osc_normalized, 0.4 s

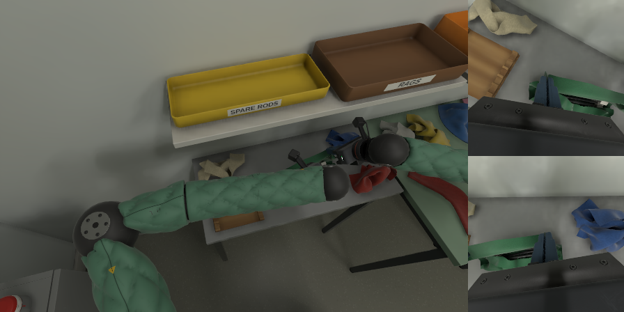R 761 -196 93, 57 19 -80, 30 -95 -1, 2. L 706 -13 90, 56 18 -81, 30 -96 0, 2. Base. Camera 417 211 748, 52 -9 -85, -21 -98 -3

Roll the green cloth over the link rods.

[0.054, 0.017, -0.014, 0.034, 0.100, -0.001, 1.00, 0.156, 0.043, -0.089, -0.074, 0.233, 0.010, 1.00, 0.000, 0.000, 0.000]
